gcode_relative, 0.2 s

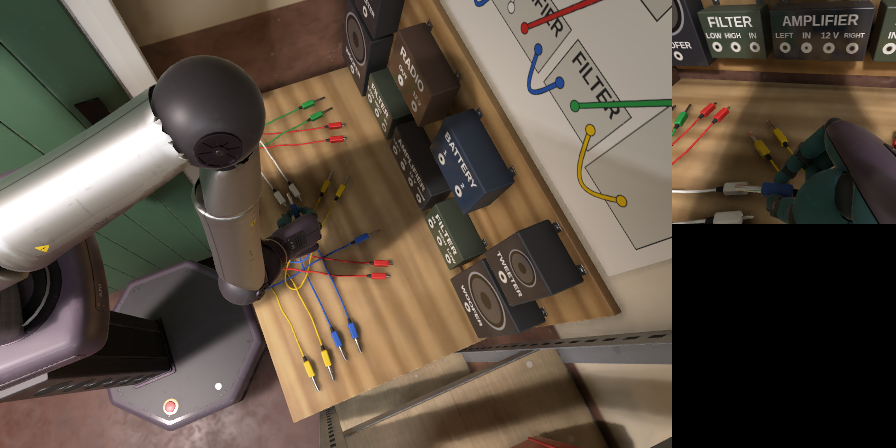R 467 53 65, 8 63 -77, 99 -12 0, 1, tips 15 36 125, 16 59 126, 7 45 62, -10 43 56, -22 42 51. Base. Camera 404 -233 892, 15 27 -95, 92 -38 4

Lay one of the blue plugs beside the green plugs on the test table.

G91 G1 X-8.5 Y0.9 Z-0.7 A-0.1 B0.0 C8.4 S0.0
M100 (thumb) -1.0 -1.3 0.2
